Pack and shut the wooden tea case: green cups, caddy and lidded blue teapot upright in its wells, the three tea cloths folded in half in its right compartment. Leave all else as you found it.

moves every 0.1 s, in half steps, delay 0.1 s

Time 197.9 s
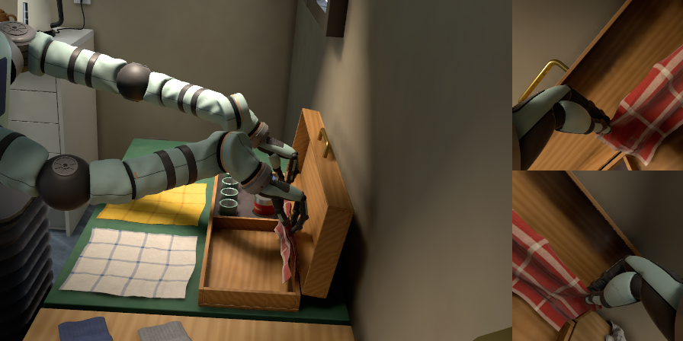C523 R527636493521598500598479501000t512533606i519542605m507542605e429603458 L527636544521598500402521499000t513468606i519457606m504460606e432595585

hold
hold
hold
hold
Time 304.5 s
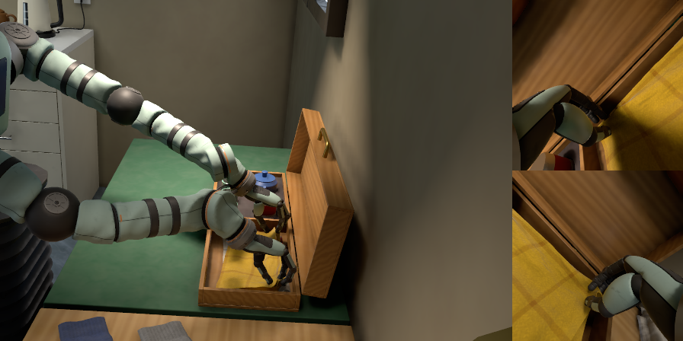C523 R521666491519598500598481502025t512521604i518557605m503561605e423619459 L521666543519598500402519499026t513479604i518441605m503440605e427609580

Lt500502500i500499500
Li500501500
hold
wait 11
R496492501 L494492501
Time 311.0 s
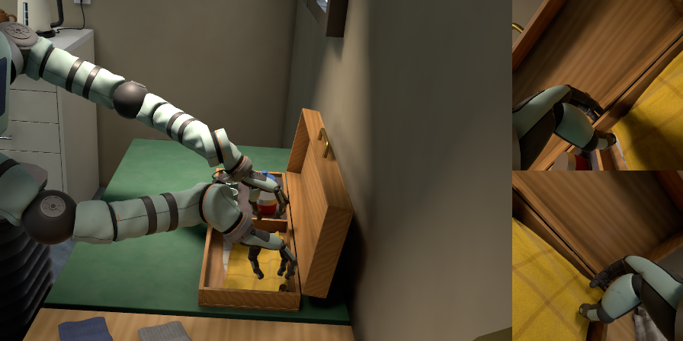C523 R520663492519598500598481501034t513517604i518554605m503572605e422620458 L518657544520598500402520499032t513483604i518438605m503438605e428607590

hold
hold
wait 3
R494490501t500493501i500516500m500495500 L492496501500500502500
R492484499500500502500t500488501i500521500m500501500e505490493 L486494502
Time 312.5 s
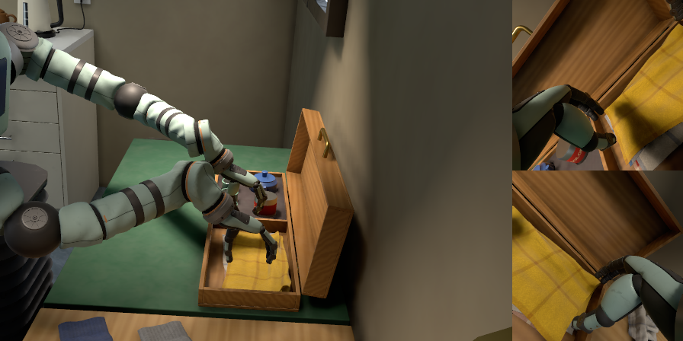C523 R505654493510599501599490501066t513500604i518579606m503578605e417621448 L503654543511599500401511499032t513483604i518438605m503438605e426612600

R454490503499500506500 L462490500499500508500e498498514
R462492502499500506500 L467492499501500508500
R472494502 L478492500
R484494503501500504500 L486494500
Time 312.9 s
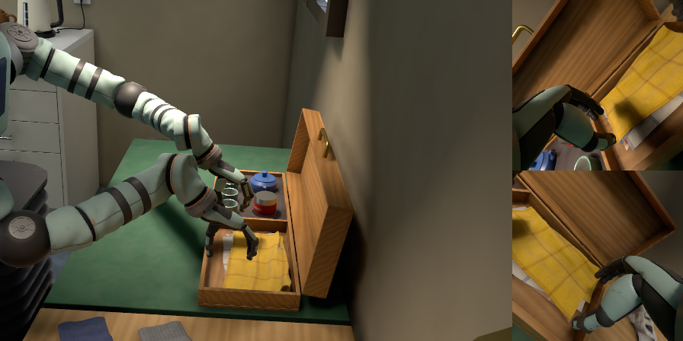C523 R497653493507600500600493502066t513500604i518579606m503578605e414623444 L496653543506600500400506499032t513483604i518438605m503438605e426612603

R492496501 L492496501498500502500
hold
hold
hold
hold
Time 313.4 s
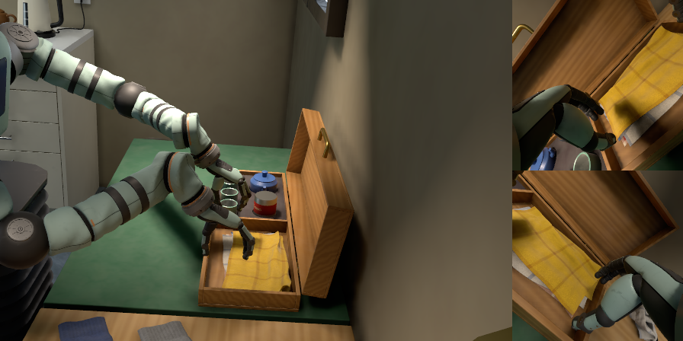C523 R496653493505600500600495501066t513500604i518579606m503578605e414623444 L495653543505600500400505499032t513483604i518438605m503438605e426612604

hold
L500498500
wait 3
R500498502t500507500i500496500m500494500 L500498502t500495500i500505500m500505500
R504500501t500513500i500490500m500489500 L502500502i500510500
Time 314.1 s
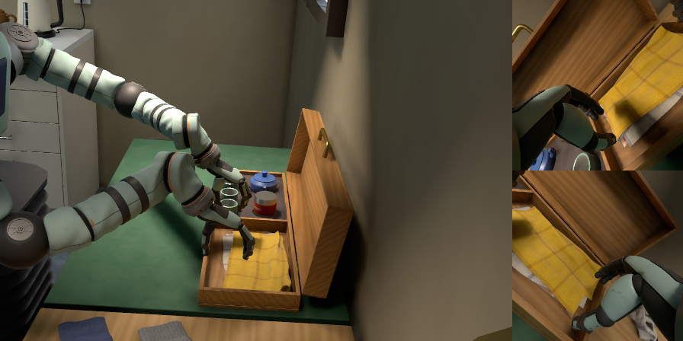C523 R496653493505600500600495501066t513500604i518579606m503578605e415623445 L496653543505600500400505499032t513483604i518438605m503438605e426612603

R510504500t500513500i500489500m500488500 L506504501t500495500i500504500
R514508502500500502500t500512500i500490500m500488500 L510508500t500496500i500505500m500505500
R521510503t500511500i500489500m500488500 L514512502t500496500i500503500m500505500
R523510502500500502500t500510500i500488500m500488500 L516514501t500496500
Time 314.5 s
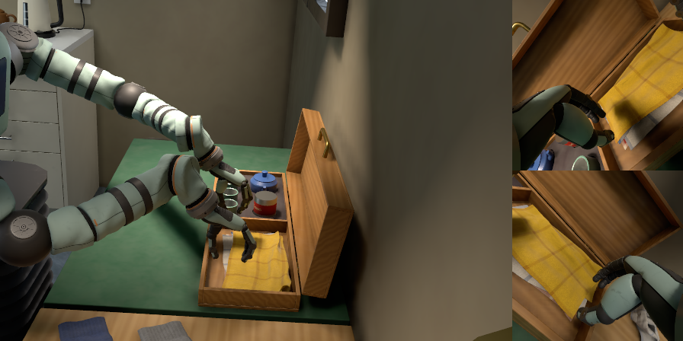C523 R499655493504600500600496502039t513514604i518567606m503565605e416622447 L498655543505600500400505498020t513477604i518445605m503444605e426612602

R522512500t500509500i500487500m500489500 L518514501m500501500
R522512500500500502500t500508500i500493500m500495500 L516512501500500500500t501489497i499507498m500503499
R522512500498500502500t500503500i500495500m500496500 L514514502t500498500i500501500m500501500
R522514500498500502500t500503500 L514516502t500501500i500499500
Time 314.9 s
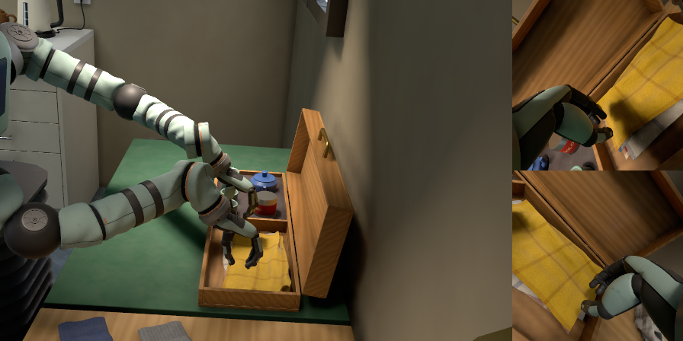C523 R505658493502600500600498501017t513524604i518554606m503554605e419621451 L502659543504600500400504499009t513471604i517451604m503448605e426612598

R521516503t500501499i499496499m500498499 L512518502500500500500t499504501
R518518501t500507498i499493498m500497499 L510518500
R514520500500500500500t499501500i500500499m501500500 L508520501
R508522501i500502500m500501500 L504520501
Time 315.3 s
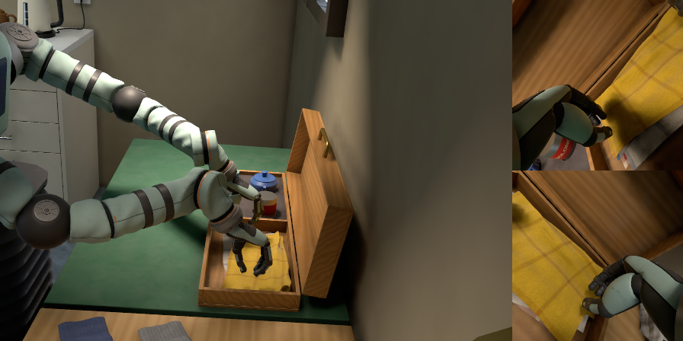C523 R510663493501600500600499502009t513528603i517549605m503551605e421620456 L506664543504600500400504499012t513473604i518448605m503448605e426612594

R504522501 L500520500
R502518502m500501500 L500516500
R500510502 L500510500500500500500
R500504500 L498504502
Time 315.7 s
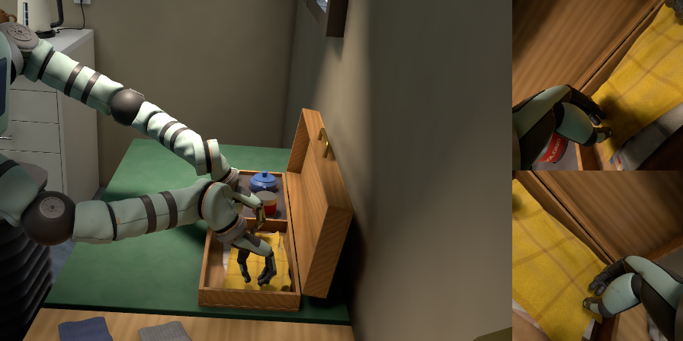C523 R511668493500600500600500502013t512527604i517552605m503552605e422620458 L507668543504600500400504499013t513473604i518448605m503448605e426614592

R498500500
hold
hold
hold
R498500500 L496498501
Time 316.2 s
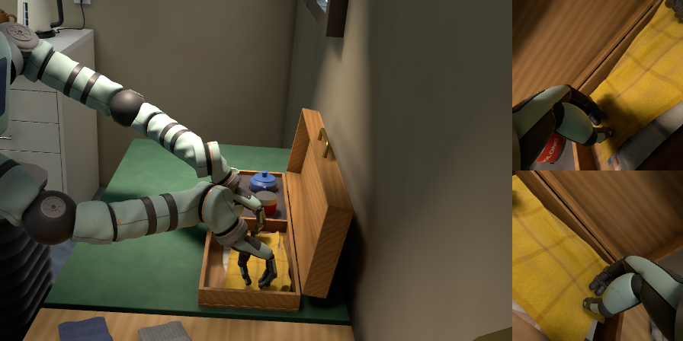C523 R512669493501600500600499502013t512527604i517552605m504552605e422620459 L507669543504600500400504499013t513473604i518448605m503448605e426614592

R498502500 L498500500
R496502501
R496502501
L496498501
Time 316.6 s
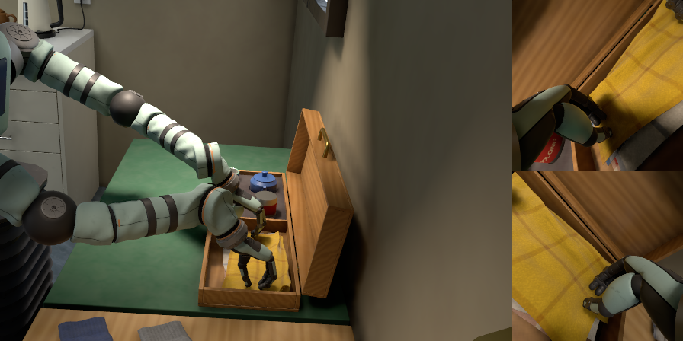C523 R512670493501600500600499501013t512527604i517552605m504552605e422621459 L507670543504600500400504499013t513473604i518448605m503448605e426614591

R498500500
L496500503
hold
R496500501t501500500 L498502500
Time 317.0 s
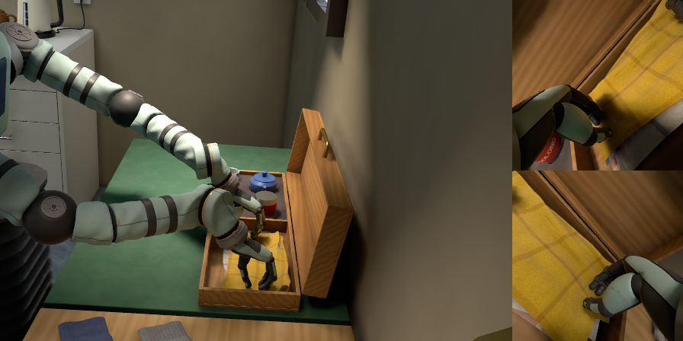C523 R512671493501600500600499502013t512527604i517552605m504552605e422621459 L507670543504600500400504499013t513473604i518448605m503448605e426614591

L498502500
L496502501
Rm499500501
hold
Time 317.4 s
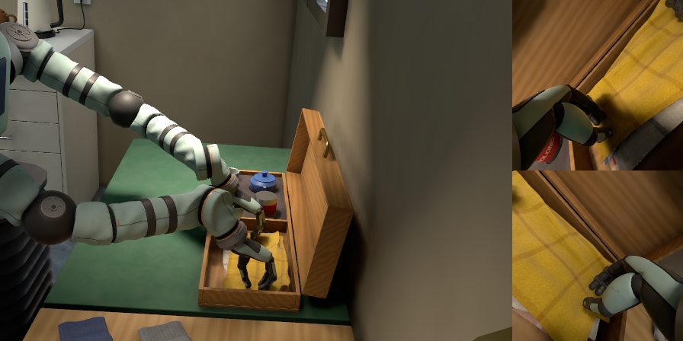C523 R512671493501600500600499502013t513527604i517552605m503552605e422621459 L507671543504600500400504499012t513473604i518448605m503448605e426614591

hold
Lt500501501
R496500501 Lt500502501m500499500
R494500501t500499501
R492498501m501500500 L494502501m500499501
R490498500
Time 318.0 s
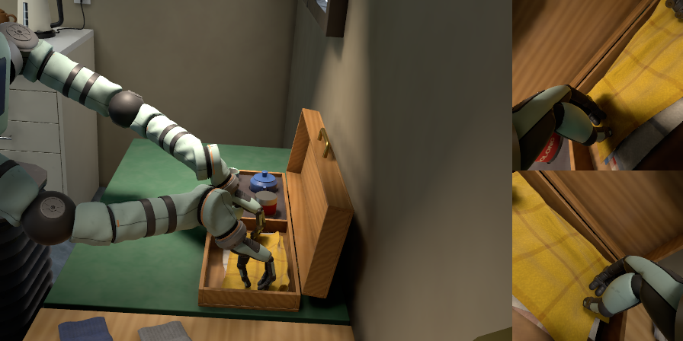C523 R511670494501600500600499502013t513527605i517552605m503552606e421621459 L507671543504600500400504499012t513472604i518448605m503448605e426614591

R488500500 L492500501
R488502500t501498500 L492500501t500503501
R488500500 L492500501t500504501
R486500500 L492502501
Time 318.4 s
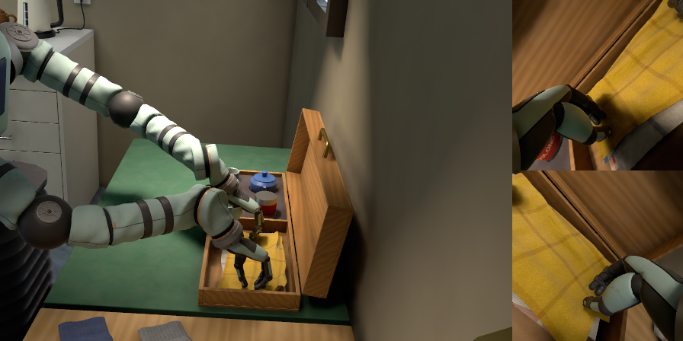C523 R509671494501600500600499502012t513527604i517552605m504552605e420622457 L506671543504600500400504499012t513472604i518448605m503447606e425615592

R486502500 L492500501m500501500
R488500500t500497500 L492500501m500501499
R488500502 L492502501t500505500
R488502502t499497501 L492500501
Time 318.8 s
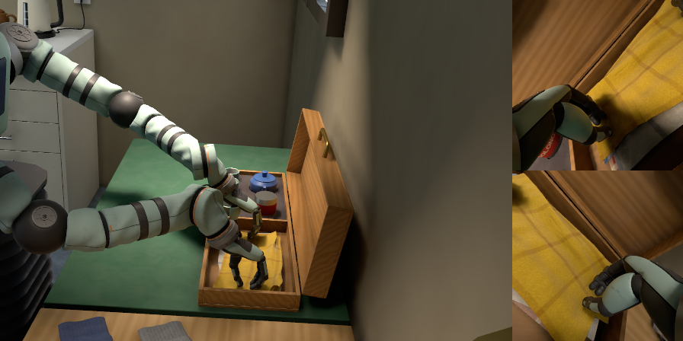C523 R507671494501600500600499501013t513527604i517552605m504552605e419624455 L505671543504600500400504499012t513472604i518448605m503448605e425615593

R488502500m499500500 L492500501t500505501
R490502500 Lt500505501
R492502501 L494500501t501499500i500501500
Lt501494498i500504499m500502499
